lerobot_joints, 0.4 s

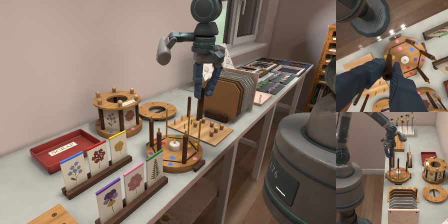R joints 25 9 128 0 43 60, 385 -163 248, 0 0 -100, 99 10 0, 15. Torso joints 225. Base. Camera 530 488 496, -6 -90 -43, -100 6 2
{"j1.pos": 24.5, "j2.pos": 9.2, "j3.pos": 127.9, "j4.pos": -0.3, "j5.pos": 42.8, "j6.pos": 59.8, "grip.pos": 16, "t1.pos": 224.7, "forward.pos": 0.0, "left.pos": 0.0, "turn_left.pos": 0.0}

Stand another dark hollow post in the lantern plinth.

{"j1.pos": 24.6, "j2.pos": 10.1, "j3.pos": 128.6, "j4.pos": -0.2, "j5.pos": 41.2, "j6.pos": 59.7, "grip.pos": 0, "t1.pos": 224.7, "forward.pos": 0.0, "left.pos": 0.1, "turn_left.pos": 0.0}
